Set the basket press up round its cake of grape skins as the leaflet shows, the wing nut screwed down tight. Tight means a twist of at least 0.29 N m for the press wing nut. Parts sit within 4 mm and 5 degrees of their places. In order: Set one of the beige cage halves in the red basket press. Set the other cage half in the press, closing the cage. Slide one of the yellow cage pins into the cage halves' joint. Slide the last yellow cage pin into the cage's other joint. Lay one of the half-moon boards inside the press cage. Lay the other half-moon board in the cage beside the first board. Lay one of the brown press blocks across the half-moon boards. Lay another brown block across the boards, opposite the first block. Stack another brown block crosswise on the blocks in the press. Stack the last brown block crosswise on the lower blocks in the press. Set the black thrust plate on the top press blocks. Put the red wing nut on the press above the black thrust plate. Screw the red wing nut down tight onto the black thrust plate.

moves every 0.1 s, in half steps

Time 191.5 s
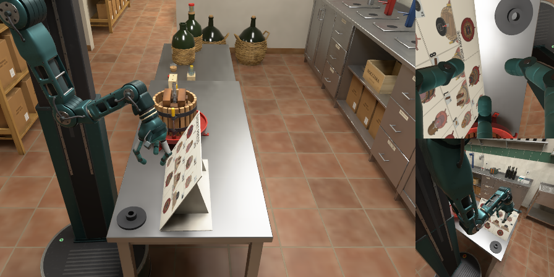C534 R458676482496600502415496553055t500464652i531518652m469518652e386643501

R501498507 B512499492
hold
hold
hold
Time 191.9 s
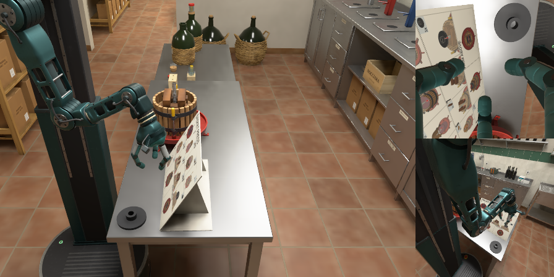C534 R458675476496600501416496555055t500464652i531518652m469518652e386643498

hold
hold
hold
hold
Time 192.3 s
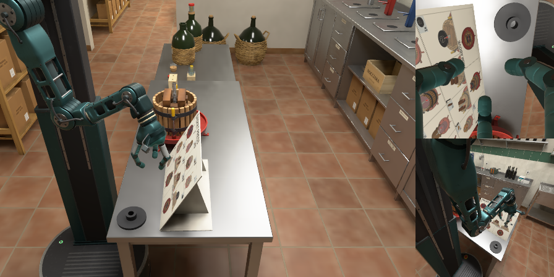C534 R457675476496600501416496555055t500464652i531518652m469518652e386643498

R500500503
hold
B500500500
R490516495500502500500
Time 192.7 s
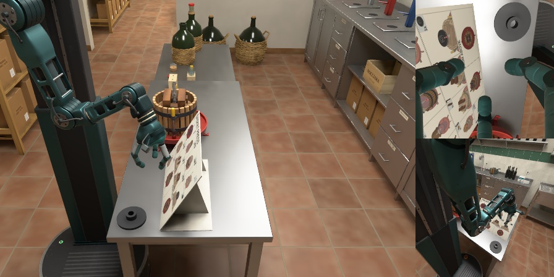C534 R457675477496600501417496555055t500464652i531518652m469518652e386643498

R478542490500504500500
R467566489499506498500
R458580489499508498500
R453586488499510498500
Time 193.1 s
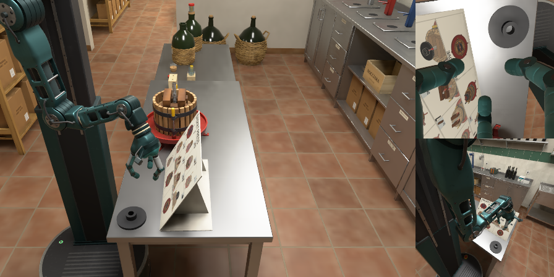C534 R451688474497600501419497559055t500464652i531518652m469518652e376645500

R450588488497510497500
R448588490497508497500
R447586488499508496500
R452578491499508496500
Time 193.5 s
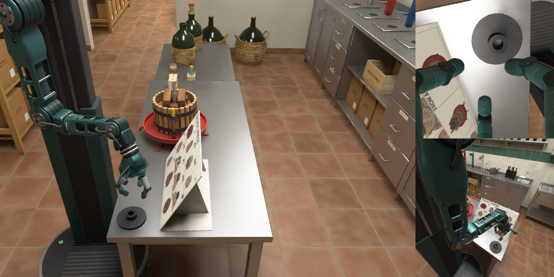C534 R440707472498600500423499564055t500464652i531518652m469518652e365645503

R458566492499508496500
R471544494
R487518498
hold
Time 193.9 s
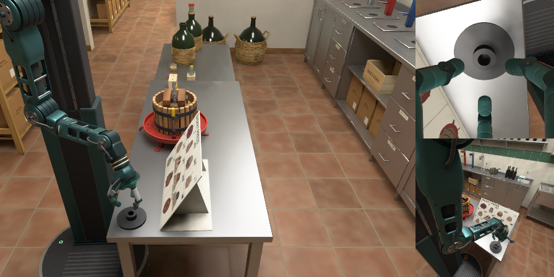C534 R434717471500600500425500567055t500464652i531518652m469518652e360645505

hold
R500504500
R500528500
R500554500
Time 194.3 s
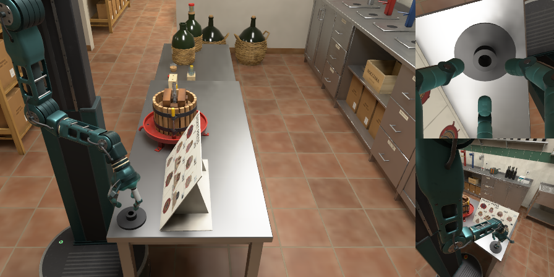C534 R434719471500600500425500566055t500464652i531518652m469518652e361645505

R502562499
R503558500
R500548500
R500536500
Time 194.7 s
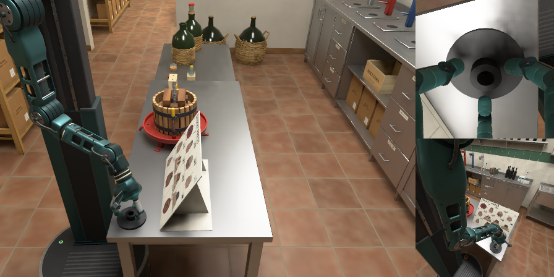C534 R434732471500600500425500566055t500464652i531518652m469518652e365645503

R498520501
hold
hold
Rt500503500i498499500m502499500
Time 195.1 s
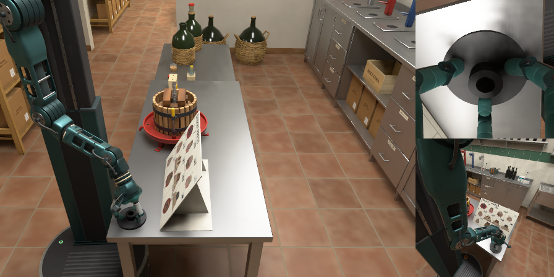C534 R434734471500600500425500566055t500464652i531518652m469518652e366645502

Rt500508500i493496500m507496500
Rt500512500i490494500m510494500
Rt500511500i490494500m510494500
Rt500503499i496498499m504498499
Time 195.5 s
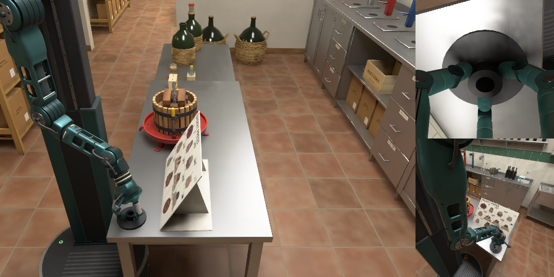C534 R434734471500600500425500566036t500474653i523513653m477513653e366645503

Rt500511495i486492493m513492493
Rt500520489i476486485m524486485
Rt500520490i476486486m524486486
R500498500t500517492i479488489m520488489
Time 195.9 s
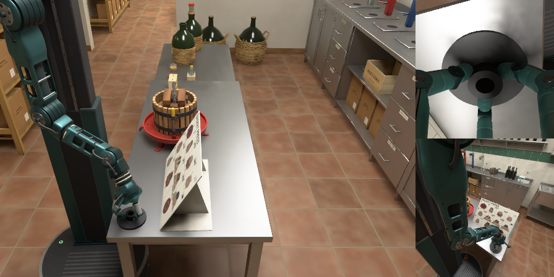C534 R434734471500600500425500567033t500476651i522513651m479512651e366645503

R500482500t500519491i476486487m523486487
R500464500t500521489i474485484m526485484
R504444499500500500500t500523489i472484483m527484483
R502434499
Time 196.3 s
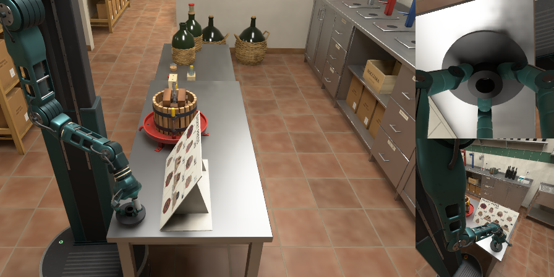C534 R434727471500600500425500567033t500476651i522513651m479512651e363645503

R500452500
hold
hold
hold
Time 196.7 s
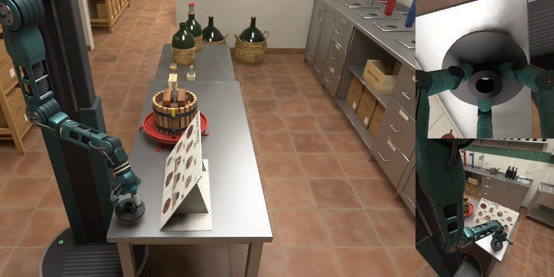C534 R434723471500600500425500567033t500476651i522513651m479512651e362645504

R509466492500506500500
R517434485501512502500
R523410480504514502500
R524400479505516503500
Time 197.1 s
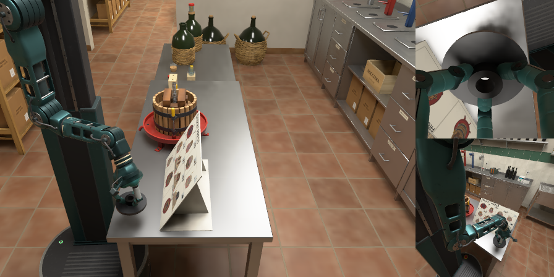C534 R437709468499600502431497573033t500476651i522513651m479512651e364645503

R526394478505518503500
R523394477507516502500
R520392477507514502500
R520390477506514500500
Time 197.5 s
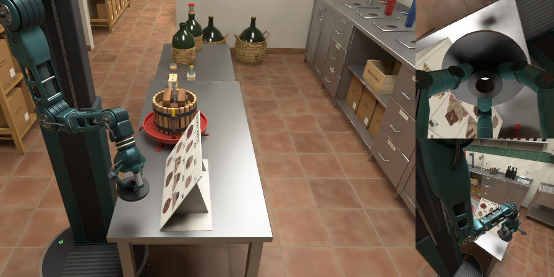C534 R442687463498600507440493580033t500476651i522512651m479512651e373645500

R517392480506514498500
R514394480505512496500
R508404482500510494500
R507420486499508496500
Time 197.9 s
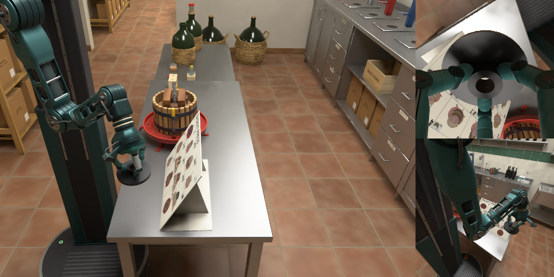C534 R445669459502600509446493584033t500476651i522512651m479512651e383643494

R503452492
R502480499499502498500
R498496501
R498496501500500500500
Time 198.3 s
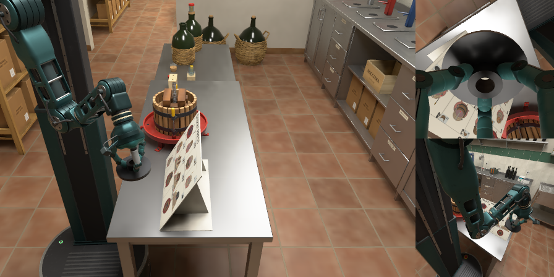C534 R445663458503600508448495585033t500476651i522513651m479512651e385643493

hold
B497500500
B491500499
B484500498
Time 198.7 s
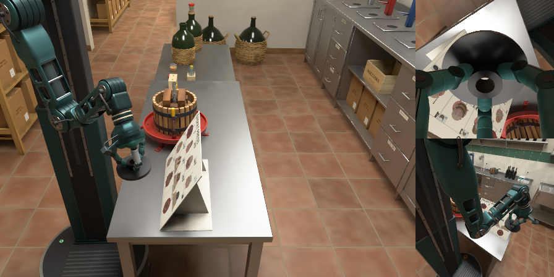C534 R445664460503600509448494585033t500476651i522513651m479512651e386643494

B477500498
B470500497
B464500496
B458500495
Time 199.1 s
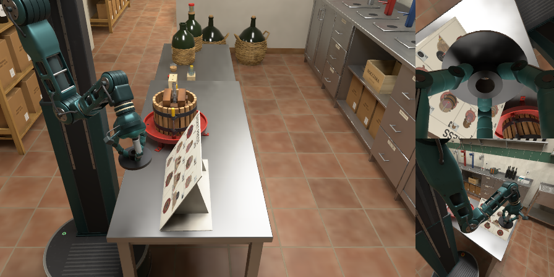C534 R444663474503600509449494586033t500476651i522513651m479512651e385643507

B453500495
B448500495
B444500495
B440500495
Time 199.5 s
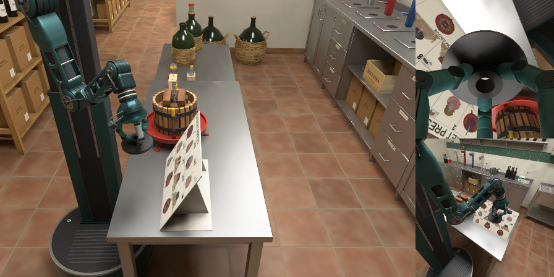C534 R442663496503600509450494586033t500476651i522513651m479512651e383643528

B436501495
B433501495
R498496501 B430500496
B428500497
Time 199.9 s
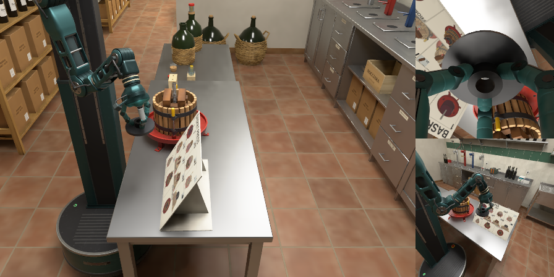C534 R440664524504600508451494587033t500476651i522513651m479512651e382643557

B427500495
B427501494
B427501494
B428500496
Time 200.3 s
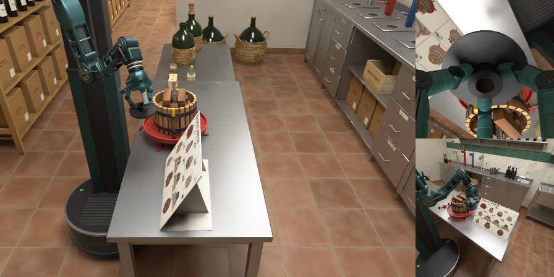C534 R438664555504600508453494588033t500476651i522513651m479512651e380643588

B429500497
B431500495
B433501494
B436501495
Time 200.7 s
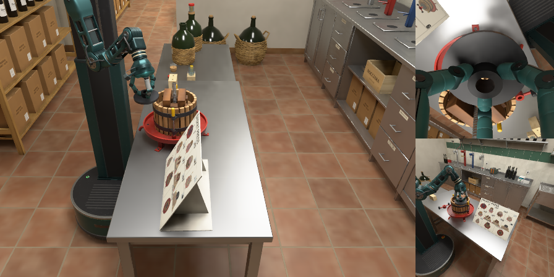C534 R437664580504600508454495588033t500476651i522513651m479512651e379643618

Rt500522489i473483483m527483483 B440500497
Ri473483482m527483483 B444500498
B449500496
B454500496
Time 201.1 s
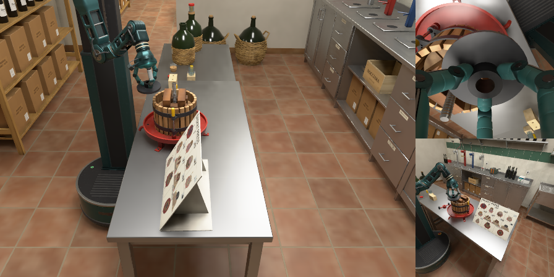C534 R436663604504600508455495589033t500476651i522513651m479512651e379643642

Ri473483483m527483483 B460500497
Ri473483483m527483483 B466500497
Ri473483482m527483483 B472500498
Ri473483482m527483483 B478500498
